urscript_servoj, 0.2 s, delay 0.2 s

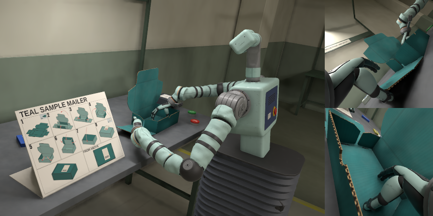R joints 67 45 -62 99 66 -63 59, 557 -55 795, -3 10 -99, 86 52 3, 71, tips 13 -3 105, 18 81 106, 3 80 105. L joints 10 44 -3 105 118 -35 -57, 520 244 831, 54 -50 -68, -49 47 -73, 70, tips 13 2 105, 17 -80 105, 4 -81 105. Torso joints 179. Base. Camera -280 1414 1441, 47 -82 -32, -84 -53 14
servoj([1.1755, 0.7887, -1.0861, 1.7194, 1.1529, -1.0945, 1.0232]) # right
rq_move(31) # right
set_thumb([0.013, -0.003, 0.105]) # right
set_index([0.018, 0.081, 0.106]) # right
set_middle([0.003, 0.080, 0.105]) # right
servoj([0.1779, 0.7607, -0.0499, 1.8405, 2.0559, -0.6142, -0.9865]) # left
rq_move(34) # left
set_thumb([0.013, 0.002, 0.105]) # left
set_index([0.017, -0.080, 0.105]) # left
set_middle([0.004, -0.081, 0.105]) # left
set_torso([0.179])
set_base([0.000, 0.000, 0.0000])

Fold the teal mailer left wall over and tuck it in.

servoj([1.1667, 0.7777, -1.0969, 1.6896, 1.1644, -1.0759, 0.9933]) # right
rq_move(41) # right
set_thumb([0.013, 0.002, 0.104]) # right
set_middle([0.004, 0.084, 0.107]) # right
servoj([0.2027, 0.7757, -0.0731, 1.8470, 2.0218, -0.5866, -0.9488]) # left
rq_move(35) # left
set_thumb([0.012, 0.002, 0.105]) # left
set_torso([0.178])
set_base([0.000, 0.000, -0.0001])
